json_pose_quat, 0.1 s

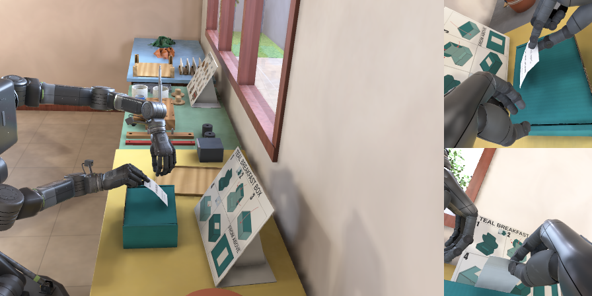R 592 8 181, 78 38 -49, 55 -6 83, 0, tips 16 41 124, 17 51 125, 6 45 62, -10 43 56, -22 42 51. L 602 134 158, -7 -5 -100, -62 78 0, 19, tips 15 -30 125, 21 -64 125, 4 -63 126, -13 -64 121, -27 -67 109. Base. Camera 944 -1242 925, -7 90 -42, 99 12 7
{"right": {"position": [0.592, 0.008, 0.181], "rotation": [0.200, 0.564, 0.654, 0.463], "gripper": 0.000, "thumb": [0.016, 0.041, 0.124], "index": [0.017, 0.051, 0.125], "middle": [0.006, 0.045, 0.062], "ring": [-0.010, 0.043, 0.056], "little": [-0.022, 0.042, 0.051]}, "left": {"position": [0.602, 0.134, 0.158], "rotation": [0.042, 0.329, -0.943, 0.014], "gripper": 0.019, "thumb": [0.015, -0.030, 0.125], "index": [0.021, -0.064, 0.125], "middle": [0.004, -0.063, 0.126], "ring": [-0.013, -0.064, 0.121], "little": [-0.027, -0.067, 0.109]}, "base": [0.000, 0.000, 0.000]}

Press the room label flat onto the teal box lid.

{"right": {"position": [0.592, 0.007, 0.169], "rotation": [0.190, 0.572, 0.643, 0.472], "thumb": [0.020, 0.053, 0.120], "index": [0.019, 0.040, 0.121], "middle": [0.006, 0.044, 0.063], "ring": [-0.010, 0.043, 0.055], "little": [-0.021, 0.041, 0.052]}, "left": {"middle": [0.004, -0.064, 0.126], "ring": [-0.013, -0.065, 0.122], "little": [-0.027, -0.066, 0.109]}}
